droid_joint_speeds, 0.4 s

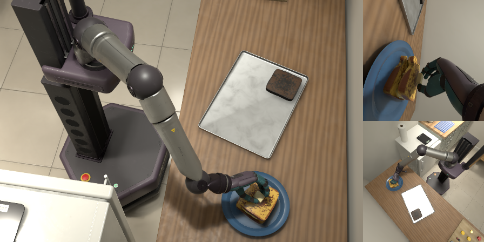R joints 38 70 0 65 -86 -51 -7, 711 -307 896, 73 -27 -62, 45 88 15, 23, tips 15 29 124, 21 67 125, 4 66 125, -12 61 121, -28 63 109. Torso joints 737. Base. Camera 629 -867 2355, -14 46 -88, 96 27 -2

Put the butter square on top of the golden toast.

[0.00, 0.02, 0.00, -0.02, 0.00, 0.00, 0.00, 0.61, 0.000, -0.027, 0.001, 0.000, 0.021, 0.001, 0.000, 0.019, 0.000, -0.001, 0.027, 0.001, 0.000, 0.030, 0.000, 0.000, 0.000, 0.000, 0.000]
